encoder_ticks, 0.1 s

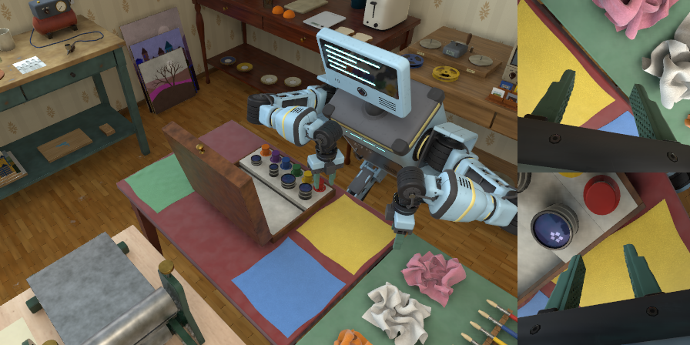R joints 139 14 -81 109 106 -97 33, 403 0 111, 0 0 -100, -90 44 0, 43. L joints 146 63 -86 114 108 -106 1, 453 317 146, 1 0 -100, 80 61 1, 61. Torso joints 260. Base. Camera 1249 653 1126, -48 -56 -67, -74 68 -4
3629,2213,1122,3291,3250,949,2423,43,3714,2766,1067,3342,3272,844,2055,61,260,0,0,2048

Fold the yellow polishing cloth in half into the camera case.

3628,2192,1114,3260,3244,953,2343,43,3697,2751,1073,3367,3271,860,2002,54,260,0,0,2048
